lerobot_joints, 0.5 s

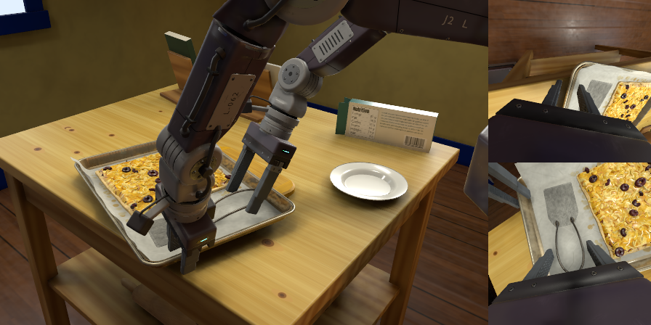R joints -24 83 52 41 30 103, 556 125 50, 18 44 -88, 93 -37 0, 78. L joints 26 70 85 56 21 -5, 523 324 41, 32 -18 -93, 90 -26 36, 38. Torso joints 865. Camera 60 715 535, 57 -68 -47, -76 -64 1
{"right_j1.pos": -23.8, "right_j2.pos": 82.6, "right_j3.pos": 52.4, "right_j4.pos": 40.5, "right_j5.pos": 30.3, "right_j6.pos": 102.9, "right_grip.pos": 71, "left_j1.pos": 25.7, "left_j2.pos": 70.1, "left_j3.pos": 84.6, "left_j4.pos": 56.2, "left_j5.pos": 21.3, "left_j6.pos": -4.9, "left_grip.pos": 35, "t1.pos": 865.3}

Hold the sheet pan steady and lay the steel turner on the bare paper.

{"right_j1.pos": -22.1, "right_j2.pos": 65.1, "right_j3.pos": 69.9, "right_j4.pos": 40.8, "right_j5.pos": 31.1, "right_j6.pos": 101.0, "right_grip.pos": 71, "left_j1.pos": 27.9, "left_j2.pos": 57.0, "left_j3.pos": 94.6, "left_j4.pos": 49.3, "left_j5.pos": 24.1, "left_j6.pos": 0.4, "left_grip.pos": 34, "t1.pos": 865.2}
